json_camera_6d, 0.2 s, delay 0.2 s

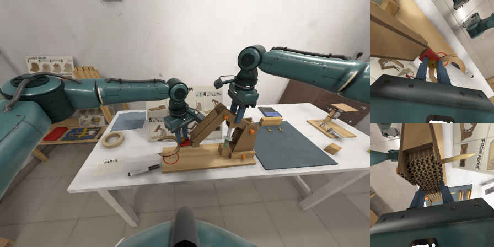R 195 -25 483, 2 78 62, -15 -61 78, 35. L -12 60 513, 8 79 61, -77 44 -47, 22. Base. Head 0 38. Camera 517, 0 -79 -62
{"right": {"position": [0.195, -0.025, 0.483], "rotation": [-0.989, 0.111, -0.101, -0.148, -0.610, 0.778], "gripper": 0.035}, "left": {"position": [-0.012, 0.060, 0.513], "rotation": [0.639, 0.428, -0.639, -0.765, 0.438, -0.472], "gripper": 0.022}, "base": [0.000, 0.000, 0.000], "head": [0.001, 0.664]}

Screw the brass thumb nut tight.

{"right": {"position": [0.196, -0.025, 0.483], "rotation": [-0.989, 0.110, -0.102, -0.148, -0.612, 0.777], "gripper": 0.000}, "left": {"position": [-0.014, 0.061, 0.514], "rotation": [-0.256, 0.605, -0.754, -0.965, -0.109, 0.240], "gripper": 0.000}, "base": [0.000, 0.000, 0.000], "head": [0.001, 0.664]}
